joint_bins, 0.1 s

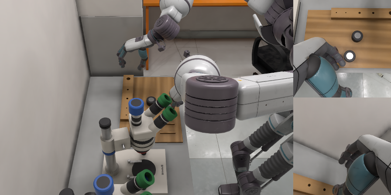R joints 132 52 -124 127 -139 69 -80, 680 -200 1052, 17 -3 -98, 97 -17 17, 57, tips 21 19 153, 34 97 155, 9 97 155. L joints 128 28 -123 135 -111 51 -38, 433 -70 979, -39 -50 -77, -78 -26 57, 59, tips 21 -18 153, 33 -98 155, 9 -98 154. Torso joints 500. Base. Camera 618 868 1893, 0 -71 -70, -100 1 0

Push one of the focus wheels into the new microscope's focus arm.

130 129 129 128 129 128 127 123 128 128 128 128 128 128 128 128 128 134 114 128 125 122 140 124 128 128 128 128 128 128 128 128 128 128 126 128 128 128
